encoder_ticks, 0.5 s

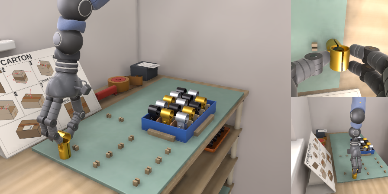R joints -35 99 3 84 -44 11 85, 597 -879 89, 23 4 -97, 96 13 24, 28, tips 0 -25 176, 15 25 178, -15 25 178. Torso joints 875. Base. Camera 949 -264 470, -70 -60 -38, -65 76 -1
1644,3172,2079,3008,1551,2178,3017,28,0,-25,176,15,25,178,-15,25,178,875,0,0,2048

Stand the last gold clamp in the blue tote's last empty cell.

1791,3121,2045,3016,1435,2139,2969,13,0,-12,171,15,14,174,-15,15,175,876,0,0,2048
